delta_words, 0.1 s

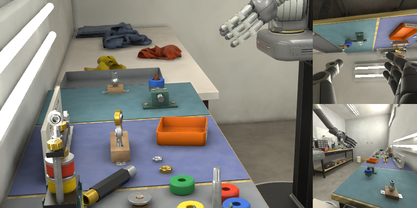R 230 290 1718, -81 58 -3, -2 -8 -100, 120, tips 0 -75 176, 30 68 178, 0 68 178, -30 68 178. Camera 1399, -1 29 96, 100 3 0

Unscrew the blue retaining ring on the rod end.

R left 32 down 16 away 16 tipnear 4 cw 3 tipright 8 close 10t500507499i500495500m500495500r500495500
